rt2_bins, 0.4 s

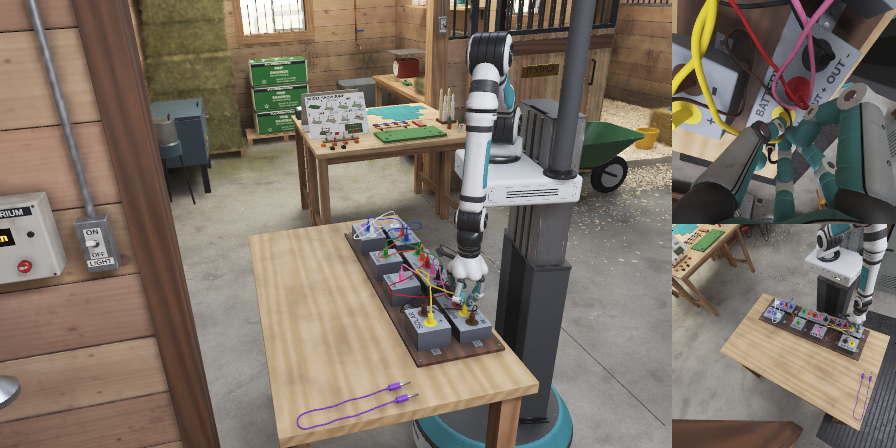R 226 334 87, 0 0 -100, -96 29 0, 1, tips 0 -8 149, 26 -8 108, 5 7 146, -5 8 146, -26 -8 108. Base. Camera 575 1509 891, 0 -91 -42, -100 2 -5

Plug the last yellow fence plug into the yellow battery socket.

0 128 128 132 128 128 128 248 128 113 130 128 128 128 123 121 123 131 121 122 128 128 128 128 128 128
